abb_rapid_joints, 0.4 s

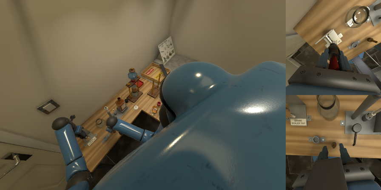R joints -20 -4 104 -1 -82 3, 452 -85 96, 28 9 -96, 29 -96 0, 40. L joints -14 23 83 0 -105 151, 557 99 165, 0 0 -100, -68 -73 0, 33. Torso joints 816. Base. Camera 80 -56 914, 40 -46 -79, -75 -66 0
T_ROB_R: MoveAbsJ [-19.8,-4.4,103.6,-0.9,-82.0,2.8], vmax, fine, tool0;
T_ROB_R: g_MoveTo 39.7;
T_ROB_L: MoveAbsJ [-13.9,22.8,82.7,-0.3,-105.4,151.0], vmax, fine, tool0;
T_ROB_L: g_MoveTo 32.7;
Set_torso [815.9];
Set_base [0.0,0.0,0.0];

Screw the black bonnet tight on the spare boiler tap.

T_ROB_R: MoveAbsJ [-19.8,-4.4,103.5,-0.9,-82.0,2.8], vmax, fine, tool0;
T_ROB_L: MoveAbsJ [-13.9,22.2,77.4,-0.3,-99.6,151.0], vmax, fine, tool0;
T_ROB_L: g_MoveTo 20.0;
Set_base [0.1,-0.1,0.0];
